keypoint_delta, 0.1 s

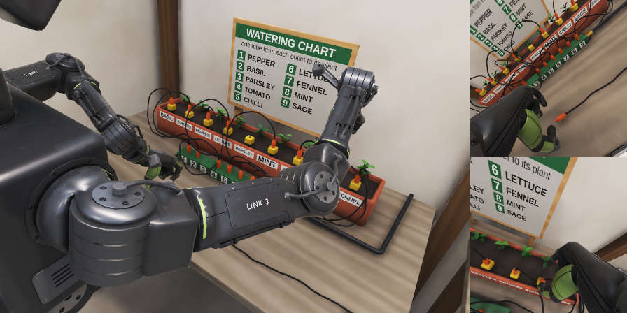R 298 422 773, -22 97 13, 67 6 74, 23, tips 15 21 124, 15 73 125, 7 43 74, -10 40 66, -22 39 60. L -154 581 694, 1 100 -1, -65 0 -76, 26, tips 16 -18 106, 17 -75 108, 6 -44 74, -10 -40 66, -21 -39 60. Base. Camera 664, 4 56 83, 100 -8 0

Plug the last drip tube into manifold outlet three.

R506463494518504491512503484t500500500i500500500m500500500r500500499l500500500 L500531498494501498499501506t499500500m500500500r500500500l499500499 B500500500
